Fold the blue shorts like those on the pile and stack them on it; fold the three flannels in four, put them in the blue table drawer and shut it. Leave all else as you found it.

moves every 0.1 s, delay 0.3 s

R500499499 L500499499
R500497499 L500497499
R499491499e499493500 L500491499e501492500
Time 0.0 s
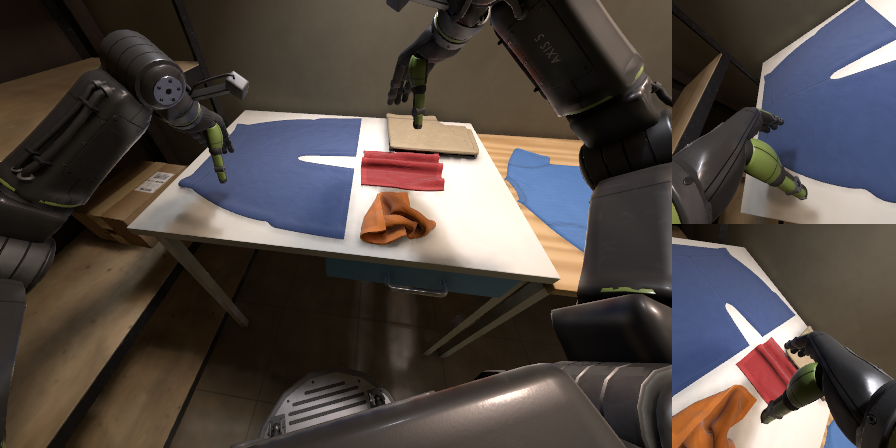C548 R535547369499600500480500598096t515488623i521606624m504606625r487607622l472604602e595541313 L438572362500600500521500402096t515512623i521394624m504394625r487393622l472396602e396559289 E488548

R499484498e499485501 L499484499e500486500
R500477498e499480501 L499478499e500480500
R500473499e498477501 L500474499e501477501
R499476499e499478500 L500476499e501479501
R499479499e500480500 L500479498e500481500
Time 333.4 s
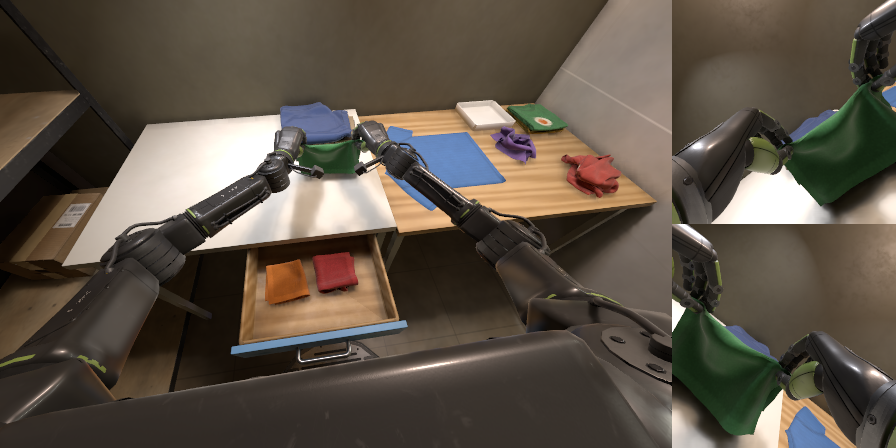C555 R519614409473572564472431567001t516543621i521559625m504560626r487553622l473555609e584599301 L473614403509572569490569429000t518455621i522440626m504442625r487447622l472445610e416592294 E492555

R503507478499500500500 L502507478499500500500e492505492
R503507478 L503507477e492504492
R502508478499500500500 L503508478499500500500
R502510478499500499500 L502510478
R503511478499500499500 L502511479499500500500
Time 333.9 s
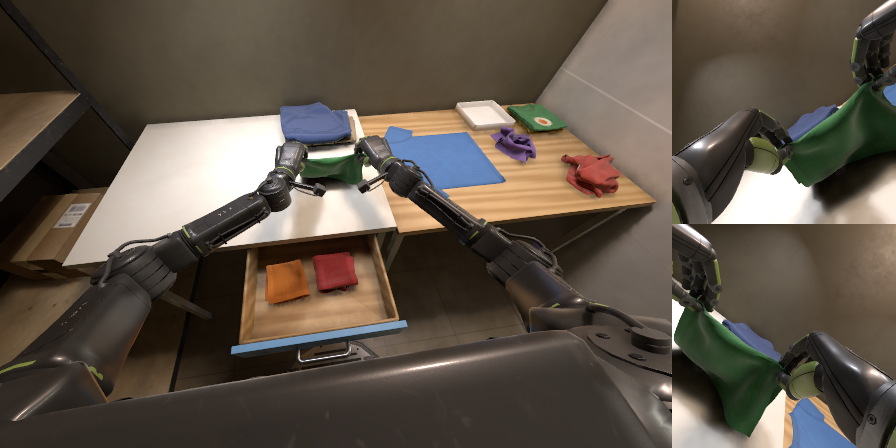C555 R520619397473573563472431567001t516543621i521559625m504560626r487553622l473555609e590604293 L474619391509572568490569428000t518455621i522440626m504442625r487447622l472445610e411597288 E492555

R502512479 L502513479498500500500
R502513479499500500500 L503513479
R502513479 L503513480499500500500
R503513481499500499500 L502514480499500500500e497506492
R502514481498500499500 L502514481498500500500e497505492
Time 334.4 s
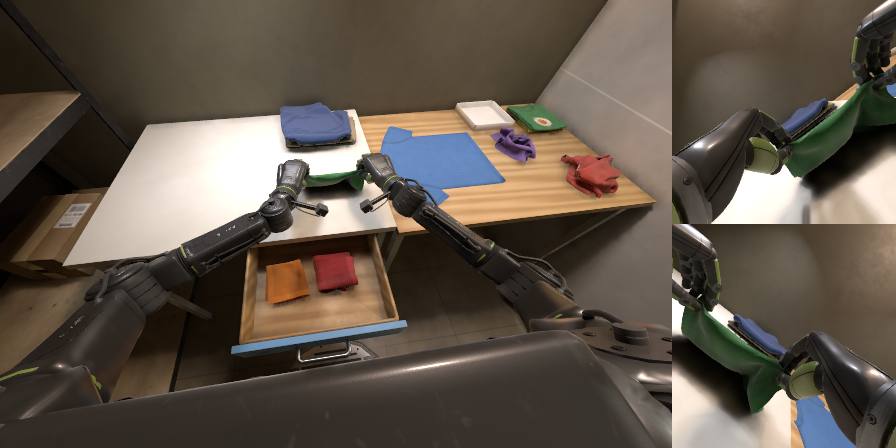C555 R521625387474574562472433568001t516543621i521559625m504560626r487553622l473555609e592608285 L476625381509574567490567427000t518455621i522440626m504442625r487447622l472445610e409601284 E492555

R502513481 L502513482e498507491
R502511482499500499500 L502511482499500500500
R502509483499500499500 L502510482498500501500
R502508484498500500500 L502507484
R502506484 L502506485499500500500
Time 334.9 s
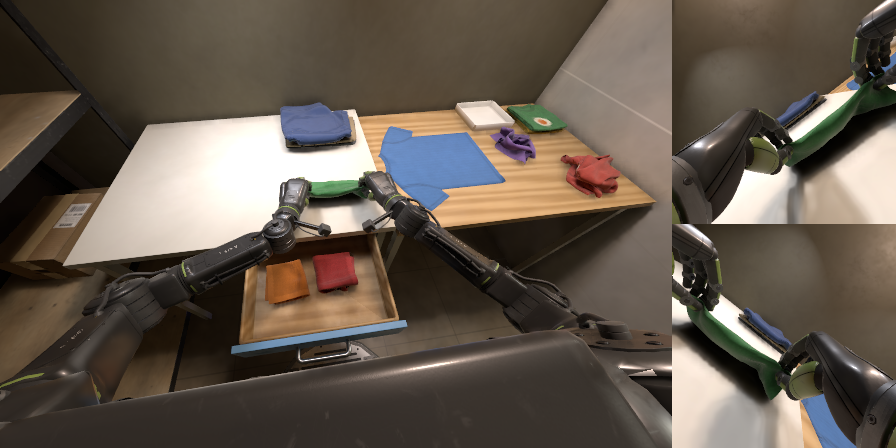C555 R523633377475576560471435570001t516543621i521559625m504560626r487553622l473555609e594613276 L477633371509576565491565425000t518455621i522440626m504442625r487447622l472445610e407605278 E492555

R502505485499500499500e506499491 L501505485499500500500
R501505486 L501505486499500500500
R501504487 L502504487
R501502488499500500500 L501503488499500500500
R501502489 L501502489
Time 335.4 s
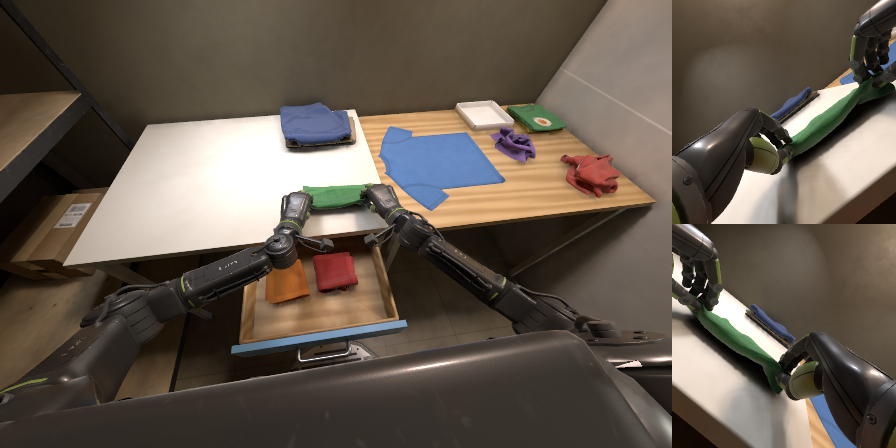C555 R524638369476577559470437571001t516543621i521559625m504560626r487553622l473555609e597614269 L478638362508577563490563423000t518455621i522440626m504442625r487447622l472445610e406608274 E492555

R501502490 L501502490499500500500
R500502491499500500500 L501502491e498500499
R500500492 L501501492
R501500493 L500500494
L500500496
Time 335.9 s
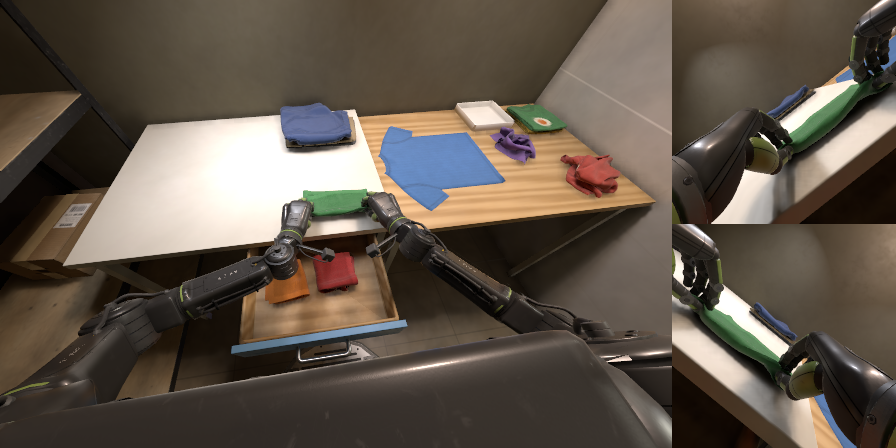C555 R525640362476578557470438572001t516543621i521559625m504560626r487553622l473555609e598615264 L479640356508579561490562422000t518455621i522440626m504442625r487447622l472445610e405610271 E492555

R500499498
hold
hold
hold
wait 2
R500500499
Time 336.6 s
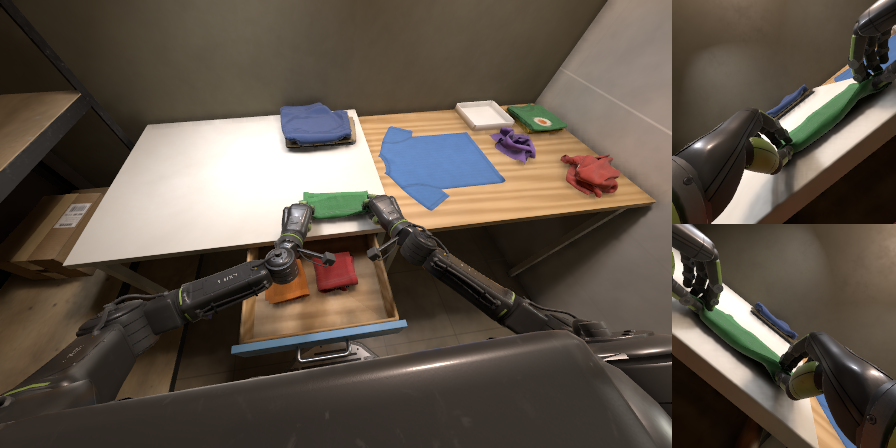C555 R525640361476579557470438573001t516543621i521559625m504560626r487553622l473555609e599614263 L479640355508579561490562422000t518455621i522440626m504442625r487447622l472445610e405610270 E492555

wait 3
R499496501 L499496500
R499493502 L499493502
R499490504501500500500 L499490504501500500500
R499489505502500500500 L499489504502500500500
R499487506502500501500 L499488505502500500500
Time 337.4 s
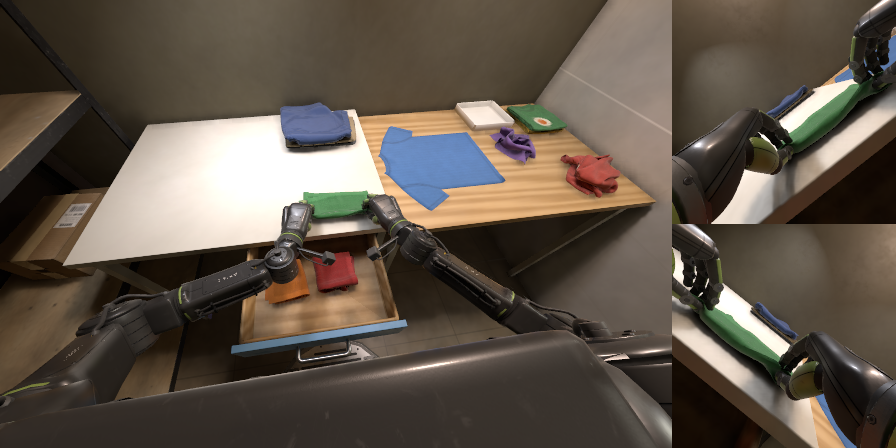C555 R525639361476579557470438573001t516543621i521559625m504560626r487553622l473555609e599614264 L479639355508578561490562422000t518455621i522440626m504442625r487447622l472445610e405610271 E492555

R499486507502500501500 L498487507502500500500
R499486508503500501500 L498486508503500499500
R498486509503500501500 L498486509503500499500
R498486511503500501500 L498486511503500500500
R498487511503500501500 L497486512503500500500e499493508
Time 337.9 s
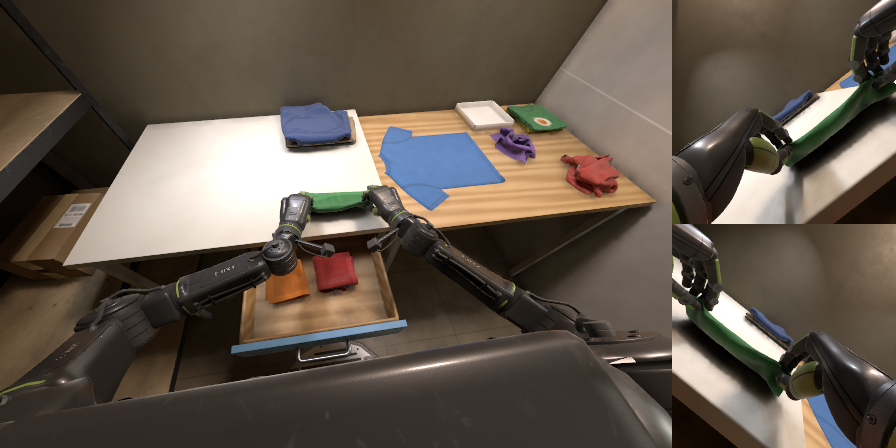C555 R525633365475576560471436571001t516543621i521559625m504560626r487553622l473555609e599613266 L479633359508576564490565424000t518455621i522440626m504442625r487447622l472445610e405609272 E492555

R498487512503500501500 L497487512503501499500e499492508
R498487513503501501500 L497488513504501499500e500494507
R497489512503501501500 L497489514504501500500
R497491512503501502500 L498491514503501500500
R498493512503501502500 L497493513503501499500
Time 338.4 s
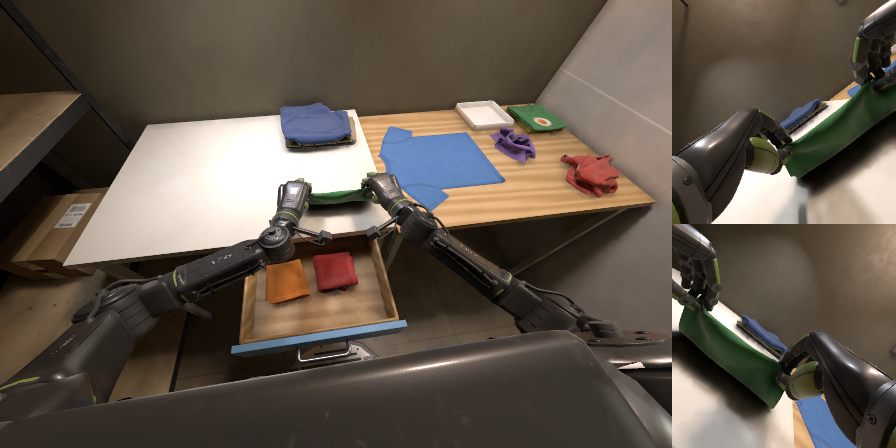C555 R524626373474572564473431567001t516543621i521559625m504560626r487553622l473555609e597613272 L477626367510572569490569429000t518455621i522440626m504442625r487447622l472445610e405605276 E492555

R498496511503501501500 L497496512503501499500
R498497509503501500500 L498498511503501500500
R498498508502501501500 L499498510
R498498507502501501500 L498498508502501500500
R499499505 L498499506
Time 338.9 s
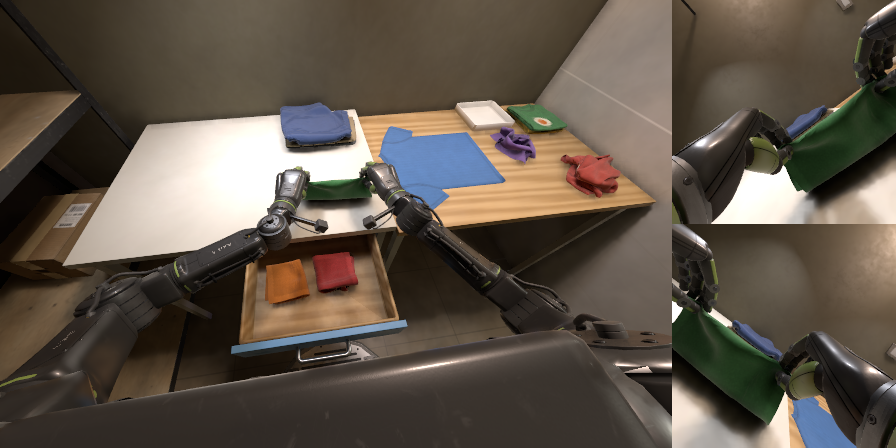C555 R523623379474569568475427564001t516543621i521559625m504560626r487553622l473555609e593614274 L476623374511569572490573432000t518455621i522440626m504442625r487447622l472445610e405604278 E492555

R499499502
hold
hold
hold
hold
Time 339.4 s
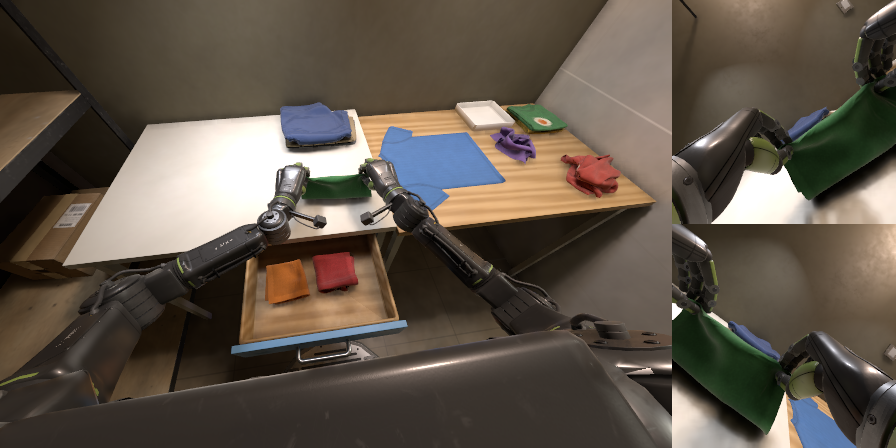C555 R522623382474567569476426563001t516543621i521559625m504560626r487553622l473555609e590616275 L476623377512567573489574434000t518455621i522440626m504442625r487447622l472445610e407604279 E492555

hold
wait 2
R500500498 L500500499
R500503497 L500503498
R500504495500501500500e500501497 L500505497
R501505494e501501497 L500505496499501500500
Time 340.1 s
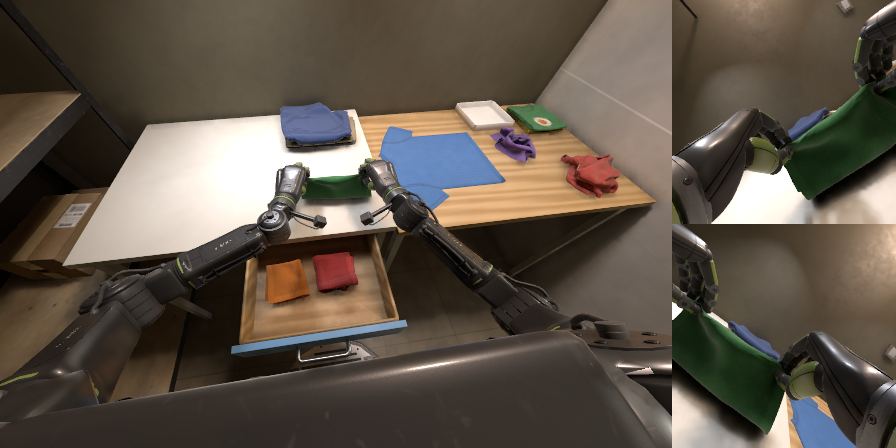C555 R522623382474567569476426563001t516543621i521559625m504560626r487553622l473555609e590616275 L476623377512567573489574434000t518455621i522440626m504442625r487447622l472445610e407604279 E492555

R501506494499501499500e500502496 L500506496
R500508493498501499500 L500507495499501500500
R500507492 L501508494498501500500
R501508491498500499500 L500508494498501500500
R501508490497501499500 L500508493497501500500
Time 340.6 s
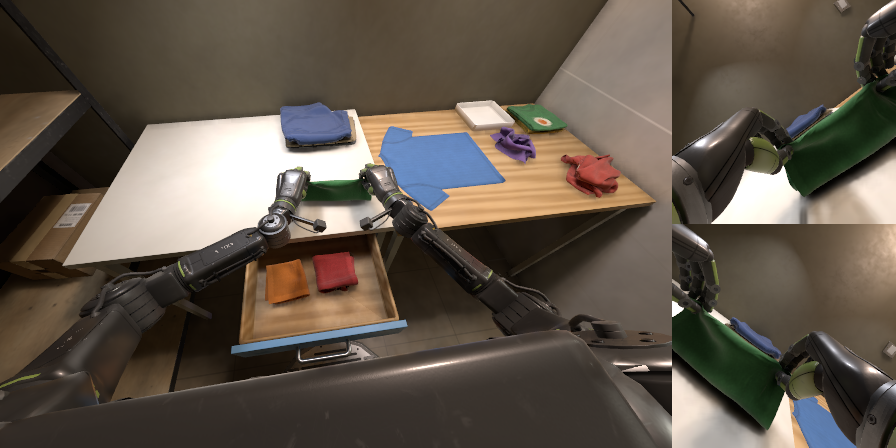C555 R523627379475568569477427564001t516543621i521559625m504560626r487553622l473555609e590617273 L476627376513568572488573433000t518455621i522440626m504442625r487447622l472445610e407605278 E492555

R501508490496501499500 L501508492496500501500e497497501
R500508489495500498500 L501508491495500501500
R501508489494500498500 L501508491494501501500
R501506489495500498500 L502507490494501501500
R501506489495500498500 L502506490495500501500
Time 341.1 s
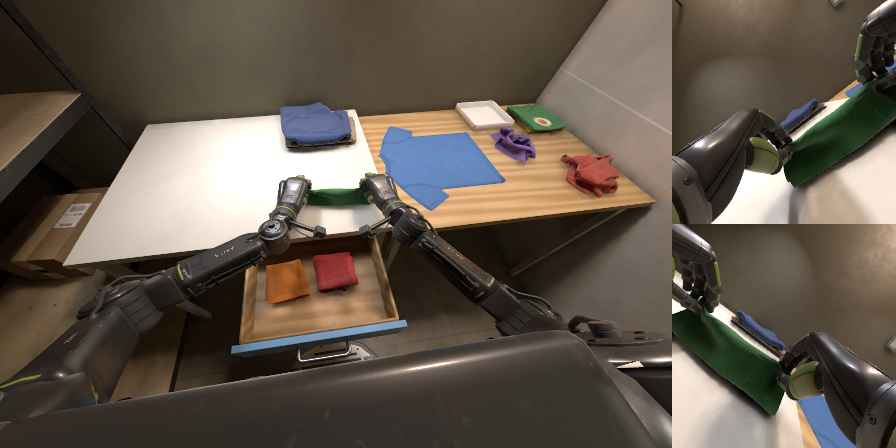C555 R523632375477572565476431568001t516543621i521559625m504560626r487553622l473555609e591617270 L477631372513572568487569429000t518455621i522440626m504442625r487447622l472445610e406605277 E492555

R501506490495500498500 L501505491495500501500
R501505491495500498500 L501505491494500501500
R501504491495500498500 L501504492495499501500
R501503492495499498500 L501504493495499501500
R500502493496499498500 L501503494496500501500
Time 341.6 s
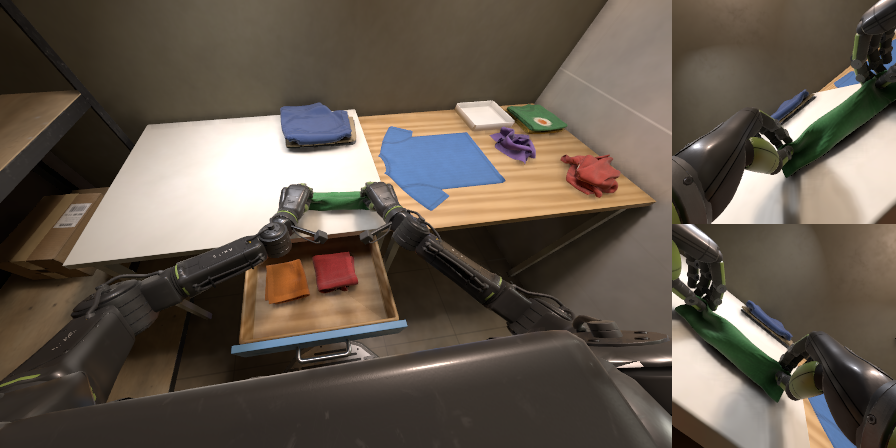C555 R524636369480579558474439575001t516543621i521559625m504560626r487553622l473555609e595615270 L478636367512579560485561422000t518455621i522440626m504442625r487447622l472445610e405604277 E492555

R500502495497500499500 L500501495497500501500
hold
L500499498m500508497
hold
L500499499t501480490
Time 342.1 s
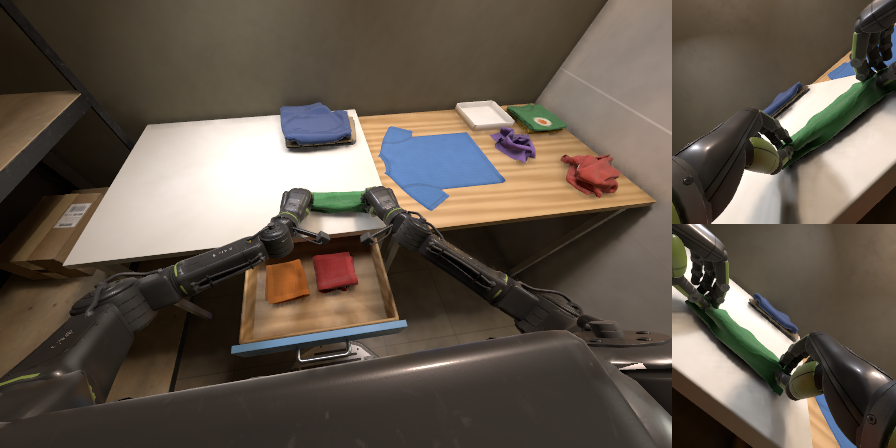C555 R524639366482584551472446579001t516543621i521559625m504560626r487553622l473555609e598612271 L478638364510584554485554417000t518456621i522440626m504442625r487447622l472445610e404604278 E492555

Lt501479490
hold
R500499499497500499500 L499499500497500500500
R499499500494500498500 L500500501494500501500
R499500501491500496500 L500500502491499502500
R499501502489501496500t502521490 L500501501488499502500e502486516
R499500502487501495500 L500501502486499502500
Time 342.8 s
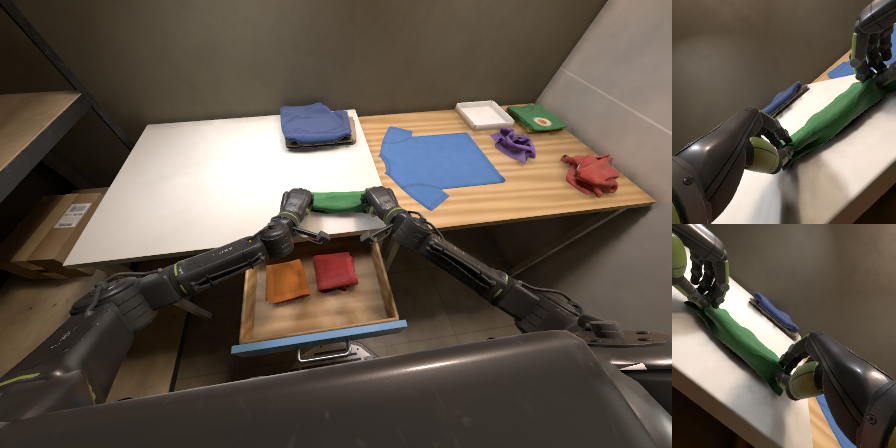C555 R524639366482585550472447580001t516543621i521559625m504560626r487553622l473555609e598612272 L478638364510585552485553416000t518455622i522440626m503443625r487447622l472445610e404603278 E492555

R499501502486501494500 L500501502485499502500
R499501502485501495500 L500501502485500503500
R499501502485501495500 L500501502485500503500
R499501502487501495500 L500502502485499502500
R499501502488501496500e491491518 L500502501487499502500m501507497
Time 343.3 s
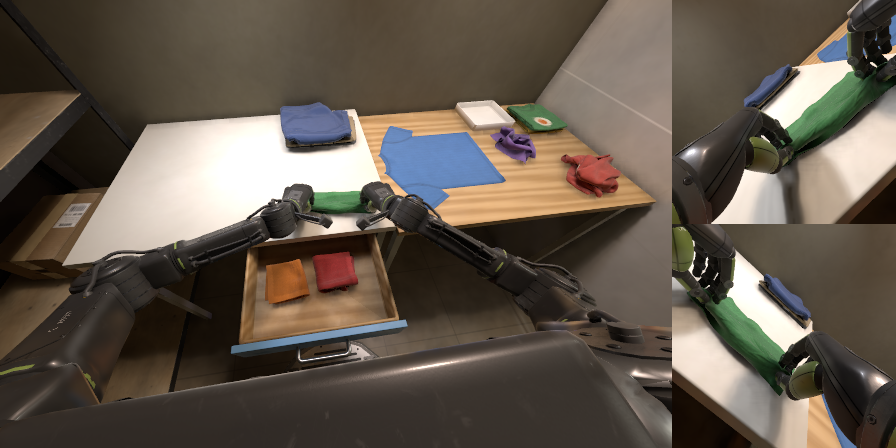C555 R524640366490595530470468590001t516542622i521559625m504559625r487553622l473555609e598606283 L478639365505595532485532407000t518456622i522440626m503443625r488447621l472445610e406596286 E492555

R499501501490500496500 L500502500490499501500
R499501501493500497500t502519492i499486495m500492497 L499503500492499501500
R499501500496500499500t501514495i500489496m500493498 L499503500t500485493i498514495m501505498r500499500l500499500
R500501500t501512496i500490497m500494498 L499503499498500500500t498500499i498506498m500500499r500494500l500495500
Rt500507497i500493497m500496498r500502500l499502500 L499503499t497510502i499500500m500496501r500492500l500492500
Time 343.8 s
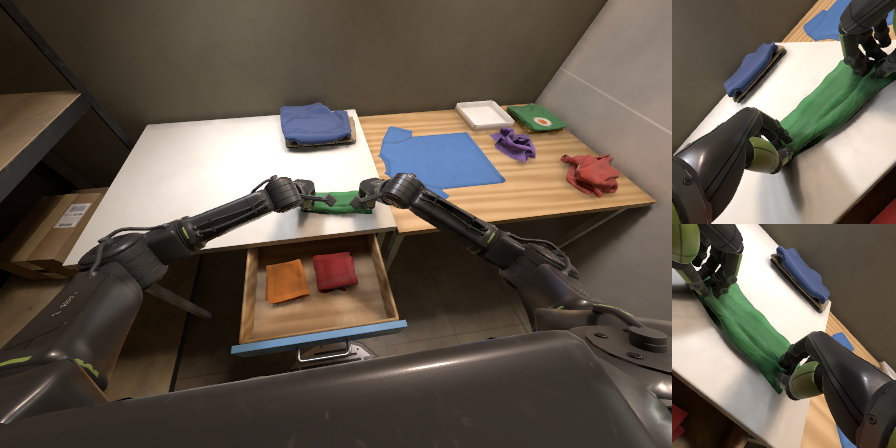C555 R524641367498600507469493595001t516542622i521558625m504559625r487553622l473555609e593602293 L478640365501600508485508401000t518456622i522440626m504443625r487447622l472445610e411590293 E492555

Rt499498500i500498499m500499499r500506500l499505500 L499503500t497511502i499499500l500494500
Rt499492502i500501500m500501500r500508500l500506500 Lt497509502m500495502l500496500
Rt499488502i500505500m500505500r500508500l500506500 Lt498509501i500495500m500492502r500496500l500495500
R500501500t499488502i500506500m500506500r500506500l500507500 Lt499504500i500494500m500491502r500496500
Rt499488502i500507501m500506501l500505500 L499502500t500501500m500491502
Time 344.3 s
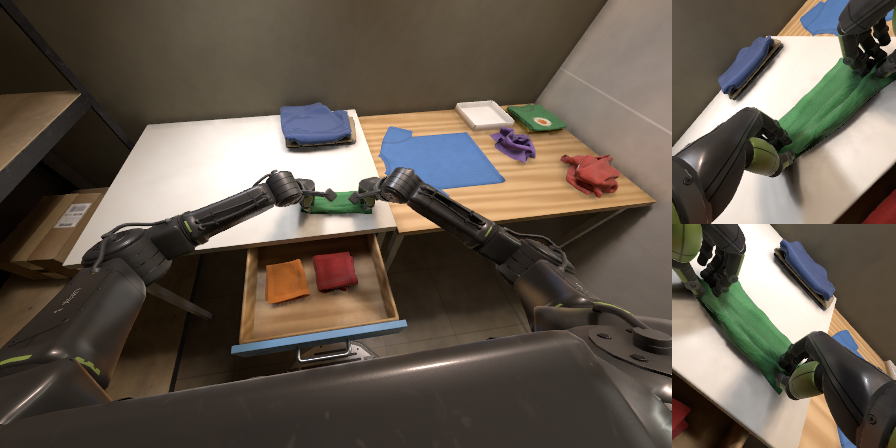C555 R524641367499600503469497595003t516541622i521559625m504559625r488555622l472557609e592601294 L478641366501600503485503401008t516464624i521441625m504443624r488440621l472438610e412589295 E492555

Rt499490501m501505501 Lm500492502
Rt499489501i500508501m501507501r500504500l500504500 Lt501502500i500494500m501490502r500497500l500497500
R499501500t499489501m500507501l500503500 L499501500m501490502
Ri500506500m500506501 Lt500502500i500495501m500491502
R500501500 L499502500m500493502
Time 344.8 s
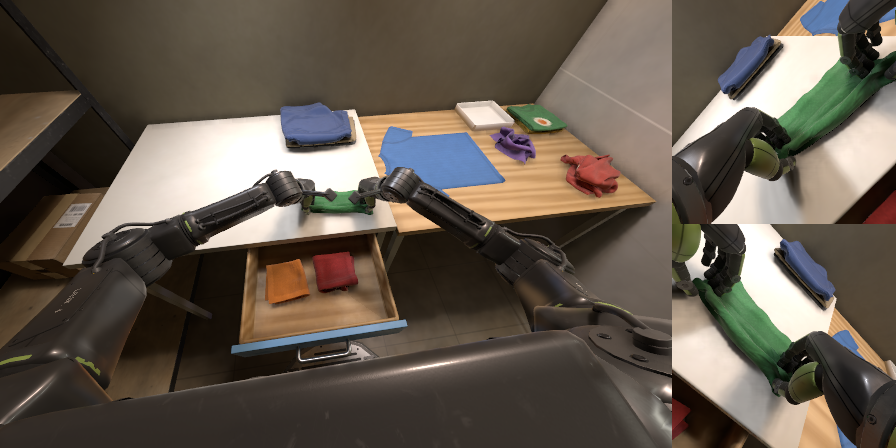C555 R524641367499600503469497595020t515529624i521564625m504564625r488564622l473567609e592601295 L478641366501600503485503401020t515471625i521435625m504436624r487435622l472433610e412589295 E492555

R500501500t500493500i500506500m500506500r500503500l500503500 L499502500t500504500i500496501m500491502r500497500l500497500
Rt500495500i500506500 L499502500i500496500r500496500
Rt500497500 Lm499492501
Rt501506499i500499500m499500500r500497500l500497500 L499502500
Rt501516498i500493500m500496500 Li499500500m499495501r500501500
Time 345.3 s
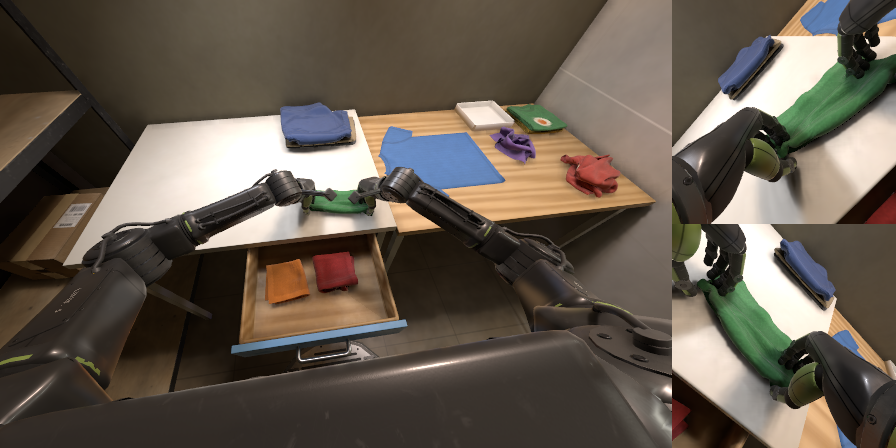C555 R524641367499600503469497595038t514519625i521571625m505571625r487569622l473571609e592601295 L478641366501600504485504401031t515475624i521429626m505429625r487430622l472429610e412589295 E492555

Rt502525494i500489498m500493499
R500500500t502524493i500488497m500493499 Lt500503500i500498500m500494502r500498500l500496500
Rt501509497i500495499m500498500r500501500l500502500 L499502500
R499500500t499489503i500505501m500504501r500505500l500505500 Lr501497499
Rt499480505i500509502m500506501r500507500l500506500 Lr500499500
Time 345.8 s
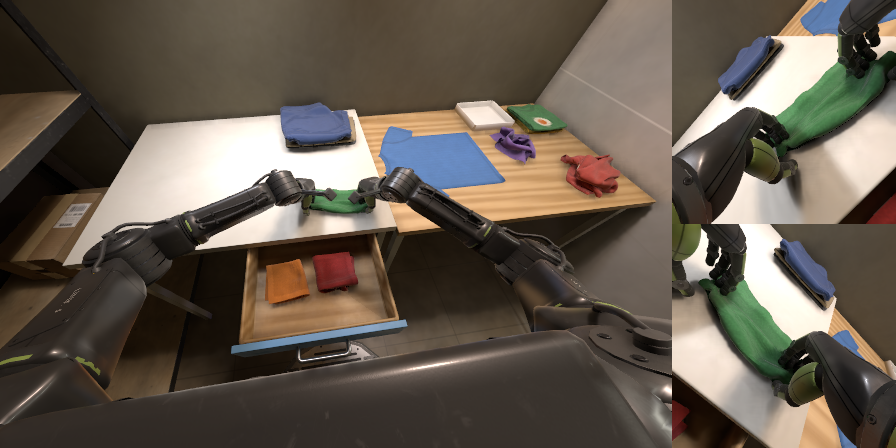C555 R524641367499600503469497595014t516537621i521565624m504568624r488567622l473569609e592601295 L478641366501600504485504401035t515477624i520427625m504427625r487428622l472428610e412589295 E492555

Rt499480504i500510502m500506501l500505500
R500500500t500489502i500508501m500505501 Li500501500r500501500
Ri500506500m500504501 Lm499496501
Ri500504500
Rt500497500i500507501m500506501r500503500l500503500 Lt500503500i500497500m500493501r500497500l500497500
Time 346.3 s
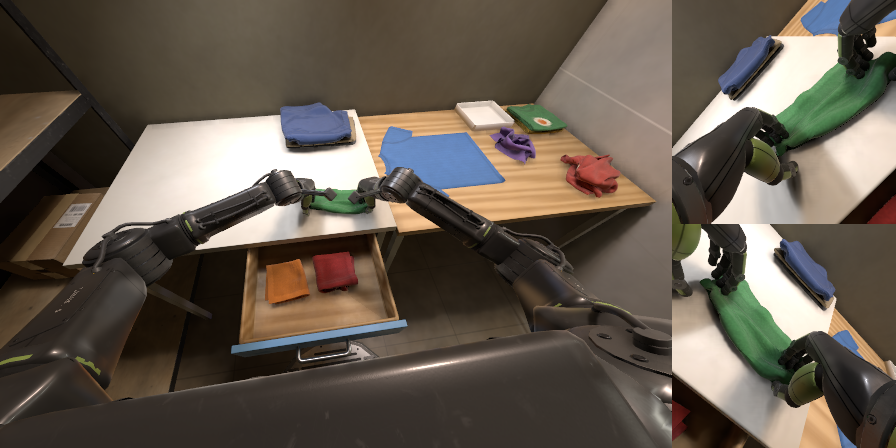C555 R524641368499600503469496595031t515524624i521570625m504571625r488573622l473575609e592601295 L478641367501600504485504401039t515479624i521425625m504425626r487425622l472424610e412589295 E492555

Rm500506501 L499502500
Rm499506501 Li500497500r500498500
Ri500503500 L499502500
Rt500497500i500505500m500506501r500504500l499503500 Lt500504500i500496500m500492500r500497500l500497500
R500501501t500497500i500505499m500505500 Li500496500
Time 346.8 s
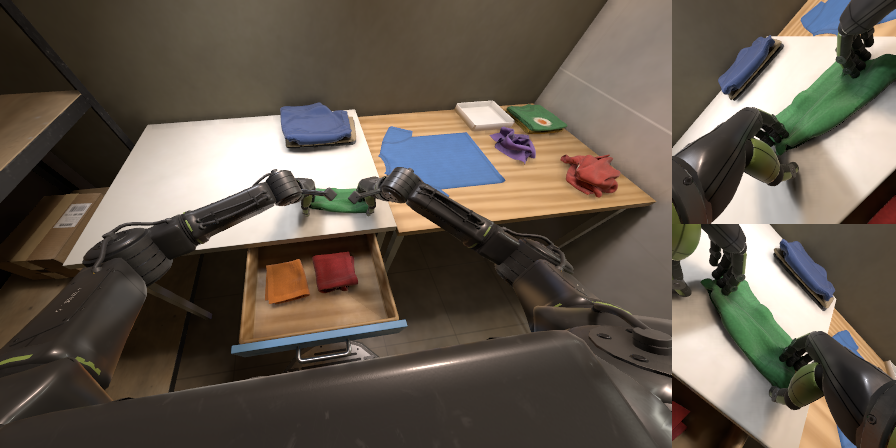C555 R524641368499600503469496595044t515518625i521577626m504577625r487576622l473578609e592601295 L478641367501600504485504401043t515481624i521424625m504423625r488424621l472422610e413589295 E492555

L499502500i500496500m500492501
Rl500501500 Lm500495501e500497501
R499500500
Ri501500501m500501501
Rt500499500i501500501r500501500l500501500 Lt500501500r500499500l500498500
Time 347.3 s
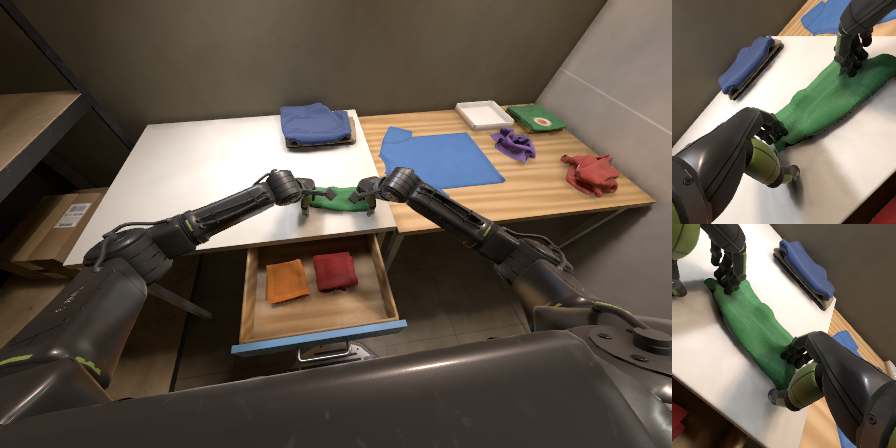C555 R524641368499600504469496595052t515515625i521582625m504582625r487580622l472581609e592601295 L478641367501600504485504401052t515485624i521419625m504418625r487420621l472419610e413589295 E492555

R500495499 L499497499
R500490499t500499500m500501500 L499492499
R499486500i500499500 L499487500i500501500m500498501
R499482499i500498500m500498500 L500483499
R499481498m500498500 L500481498m500503500
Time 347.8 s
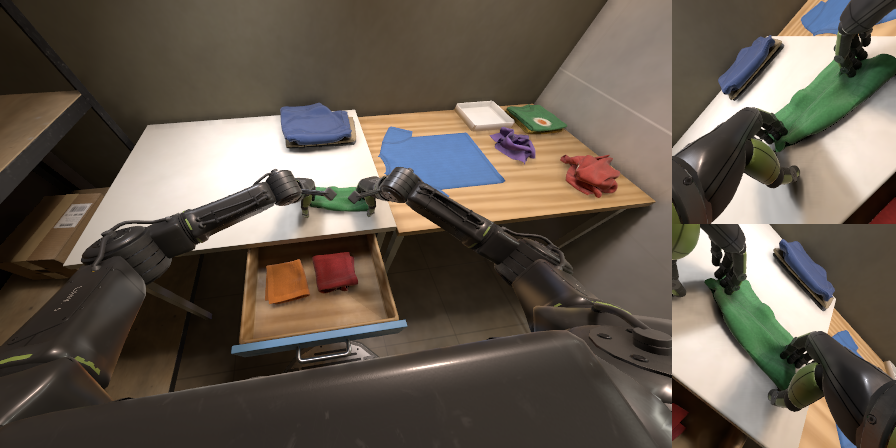C555 R524641368499600503469496595053t515514625i521582626m504582626r487581622l472583609e591601295 L478640367501600504485504401053t515486624i521418625m504417625r487419621l472417610e412588295 E492555

R500482499 L499482499i500501500m500504499
R500489499 L499489499
hold
Ri499500500 Lm500501500
hold
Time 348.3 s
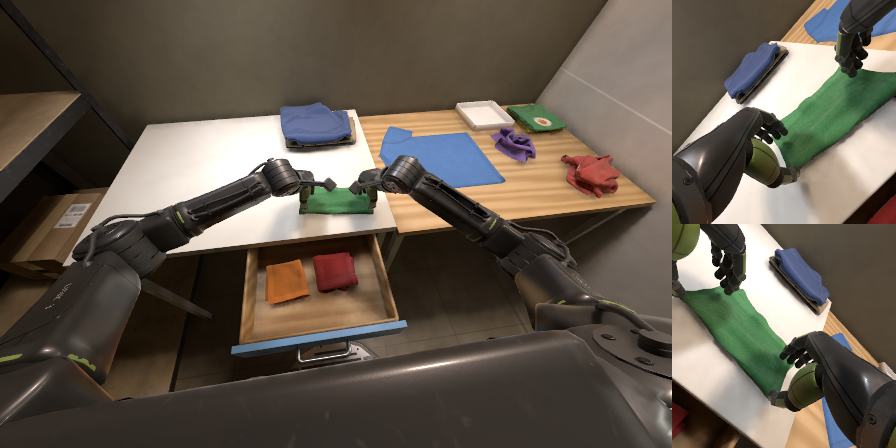C555 R524633368499600503469496595052t515514625i522581626m504581626r487581622l472583609e592599296 L478632367501600504485504401053t515486624i521419625m504418626r487419621l472417610e411585296 E492555

hold
R499498500500498500500 L496497498501500500500
R499497500500496499500 L491494497503500500500
R499496500500495499500 L487492496504499499500
R499495500500494500500i500499500m500499500 L485491494504499499500
R499495500500493500500 L482490493504500499500
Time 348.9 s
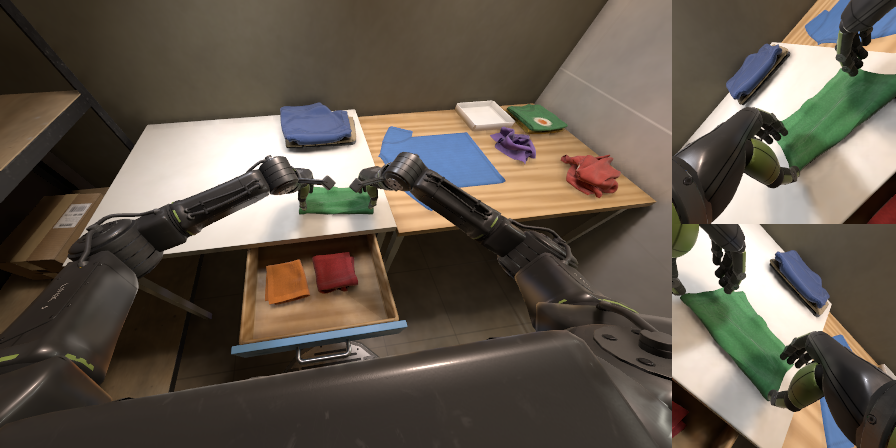C555 R524632368499600503467497594052t515514625i521581626m504581626r487581622l472583609e592598297 L477631367500600505485505401052t515486624i521419625m504420625r487419621l472417610e410585296 E492555

R498496500499492500500 L479490493505500500500
R497497501499491499500 L477490492506499500500e477496486
R497496501499490499500r500499500 L476490491507499499500e476496483
R496496501499489500500 L474491490508501498500e474497478
R496496501500489500500 L473491489508502498500
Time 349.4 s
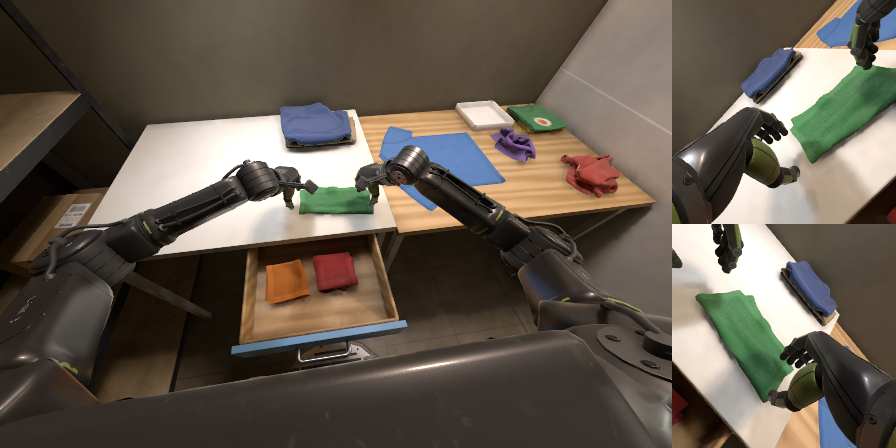C555 R523630368499600502455498589051t515514625i521580626m504580626r487581622l472583609e593596298 L467626364501599513487514402052t515486624i521419625m504420625r487419621l472417610e401584290 E492555

R494497501500488500500 L473492488508502499500
R494497502499487500500t500501500i500499500m500499500l500499500 L473492488508502499500
R493498503499485500500 L474494488508502498500
R491499503500484500500 L475494488508503499500
R488500503500482500500 L476495487507502499500
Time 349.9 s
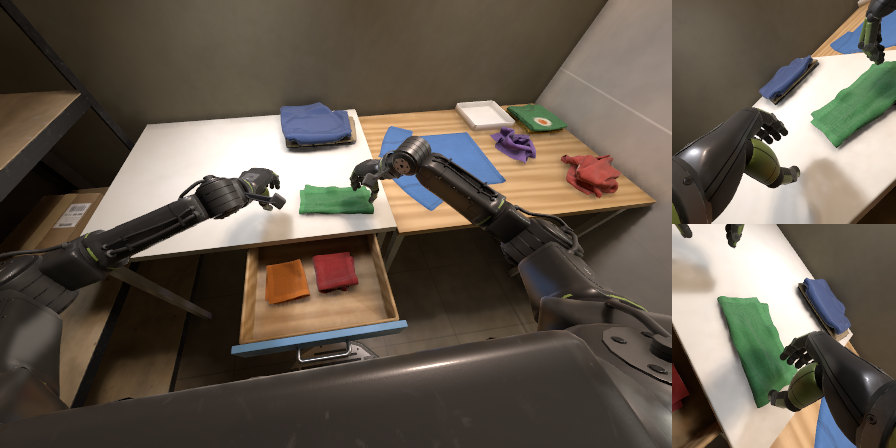C555 R521628370500600500435500576051t515514625i521580626m504580626r487580622l472582609e592593301 L451621359505595530485530406052t515486624i521419625m504420625r487419621l472417610e384582275 E492555

R485501503500481500500r500499500 L479496488506502499500
R483502503500481500500 L481497489506502499500
R482502504500481500500 L483497491505501499500
R482502504501481500500 L486498492504501499500
R483502503501481500500t500501500i500499500m500499500l500499500 L490499494504501499500
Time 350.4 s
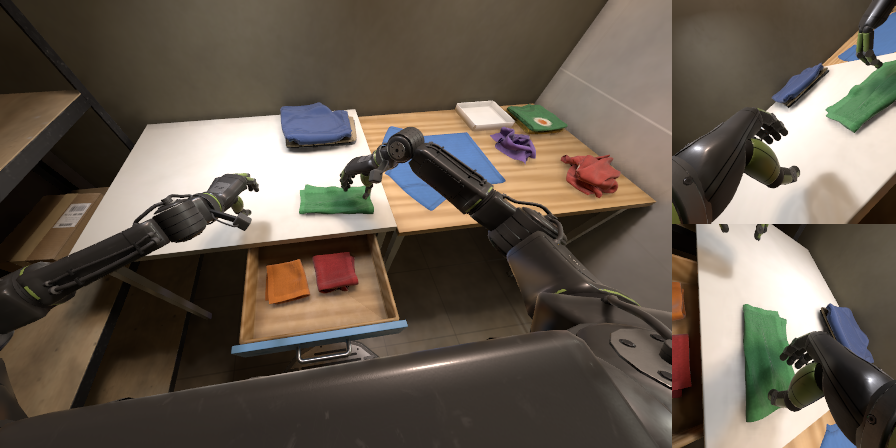C555 R515629372500600500415500553050t515514625i521579626m504579626r487580622l472582609e587591305 L440619354508591541482541411052t515486624i521419625m504420625r487419621l472417610e376580262 E492555

R486503502500481500500 L495499496
R488503501500483500500
R491503501500487500500
R493504500500492500500
R494504500500495500500
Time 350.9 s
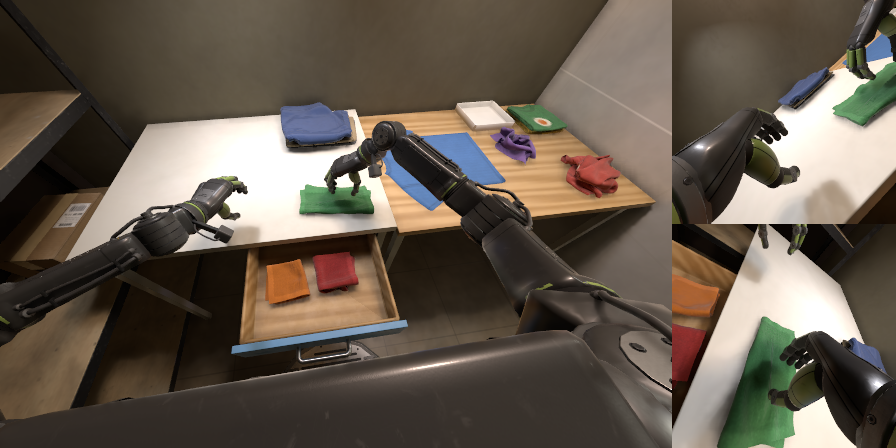C555 R505631374500600500401500516048t515515625i521578626m504578626r487579622l472581609e573589313 L435618351510588546481547414052t515486624i521419625m504420625r487419621l472417610e372578253 E492555

R495504500501496500500
R496505500501496500500
R497505500500496500500
R497504499500496500500
R498504499500497500500
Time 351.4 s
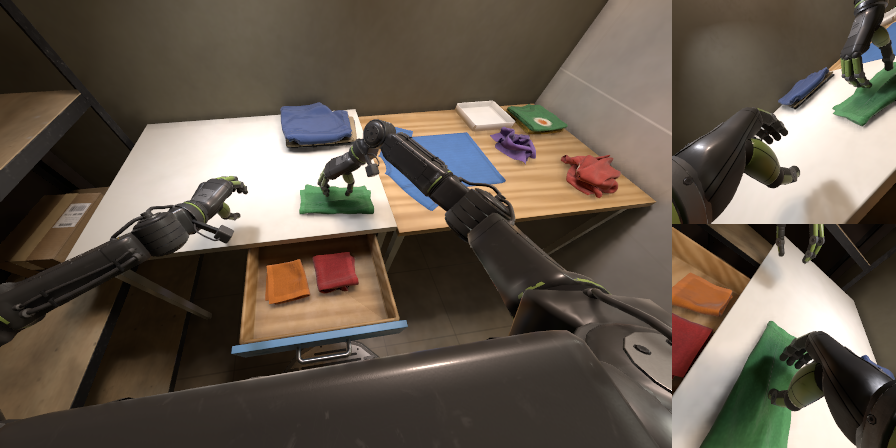C555 R501634375500600500400500505048t515515625i521578626m504578626r487579622l472581609e568588315 L435618351510588546481547414052t515486624i521419625m504420625r487419621l472417610e372578253 E492555

R499503499500498501500
R500502499500498501500
R501501499500499500500
hold
hold
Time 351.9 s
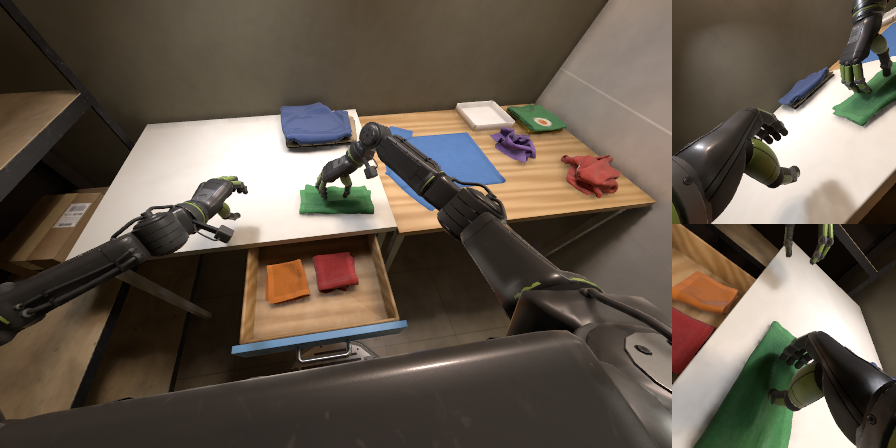C555 R500636375500600500400500499048t515515625i521578626m504578626r487579622l472581609e564588315 L435618351510588546481547414052t515486624i521419625m504420625r487419621l472417610e372578253 E492555

hold
hold
R502499499
L502499499
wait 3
R503497501500500501500 L506499505
